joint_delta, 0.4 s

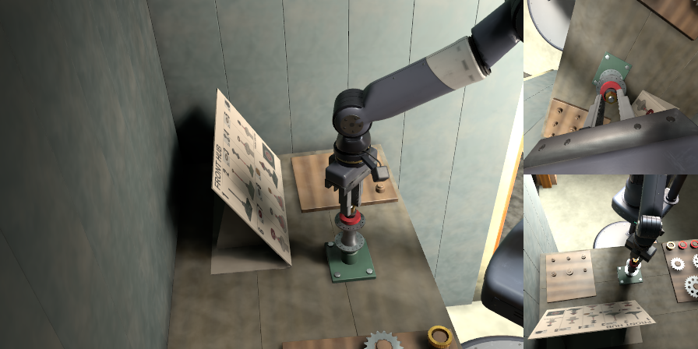R joints -32 30 90 -1 60 33, 428 231 972, 1 -1 -100, 1 100 -1, 25. Torso joints 502. Camera -61 926 1727, 58 -54 -62, -73 -68 -9

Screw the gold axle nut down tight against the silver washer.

R503499502505496001500
